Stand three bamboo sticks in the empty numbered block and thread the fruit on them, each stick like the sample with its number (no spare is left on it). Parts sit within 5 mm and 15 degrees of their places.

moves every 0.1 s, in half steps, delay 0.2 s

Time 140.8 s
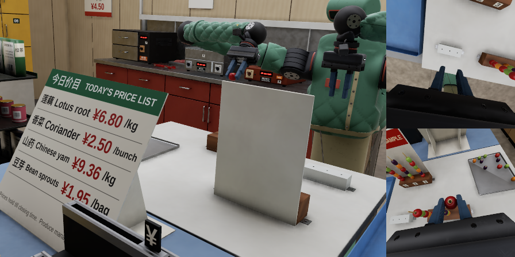C516 R542549584460570441417500556029e497512721 L612551526500600500421500562028e738510521

R531508500
R518502501
R511498502
hold
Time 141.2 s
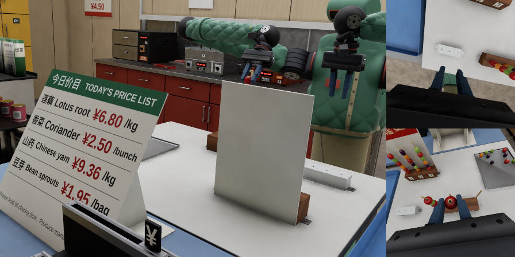C516 R552552583461571441416500555029e497510715 L612551526500600500421500562028e738510521

hold
hold
hold
hold
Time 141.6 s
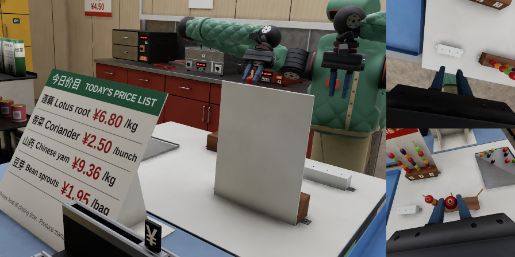C516 R553552583461571441416500555029e497510715 L612551526500600500421500562028e738510521

R493496489
R482498475
R482500471
R485502475
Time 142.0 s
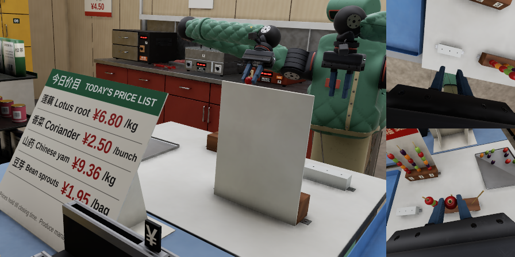C516 R551552581461571441416500555029e497510714 L612551526500600500421500562028e738510521

R492504486
R498506496
R502510501e498504492
R503518502e499502490
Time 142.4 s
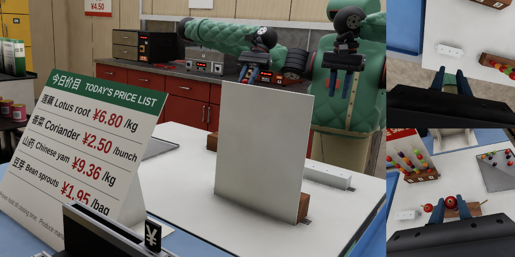C516 R548554577461571441416500555029e497511712 L612551526500600500421500562028e738510521

R504534500
R504552498
R502574497
R501586498
